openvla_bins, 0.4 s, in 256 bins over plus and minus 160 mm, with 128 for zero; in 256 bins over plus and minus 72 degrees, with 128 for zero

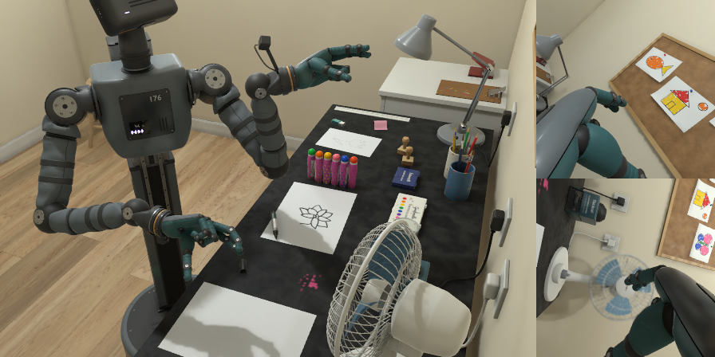R -114 173 985, 45 70 -56, 88 -45 15, 96, tips 15 -12 123, 24 105 124, 6 106 125, -10 40 67, -21 39 60. L 193 -252 1051, 87 18 -45, -45 65 -61, 96, tips 15 12 123, 24 -105 124, 6 -106 125, -10 -40 66, -21 -39 60. Camera 880, -2 -83 -55

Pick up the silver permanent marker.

126 122 137 131 127 127 190 128 142 129 128 113 129 128 114 128 128 128 128 128 128 128 133 147 124 144 133 131 190 128 114 129 129 143 129 128 142 128 128 128 128 128 128 128
